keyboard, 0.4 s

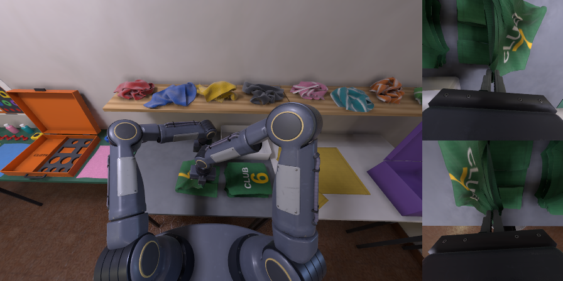R -49 656 311, -14 99 1, 99 14 -4, 4. L -46 655 458, -13 99 1, -99 -13 5, 6. Base. Head 0 48. Camera 772, 0 74 67, 100 0 0

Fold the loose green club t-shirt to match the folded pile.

R> d1 x1 L> d1 s1 x2
